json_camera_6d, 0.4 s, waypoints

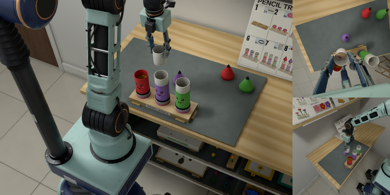R 49 -182 1449, 11 63 77, 87 32 -38, 51. Base. Camera 1189, -8 -66 -74
{"arm": {"position": [0.049, -0.182, 1.449], "rotation": [0.488, -0.710, 0.508, 0.866, 0.322, -0.383], "gripper": 0.051}, "base": [0.000, 0.000, 0.000]}

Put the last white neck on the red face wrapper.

{"arm": {"position": [-0.026, -0.145, 1.430], "rotation": [0.489, -0.703, 0.516, 0.867, 0.323, -0.380], "gripper": 0.048}, "base": [0.000, 0.000, 0.000]}
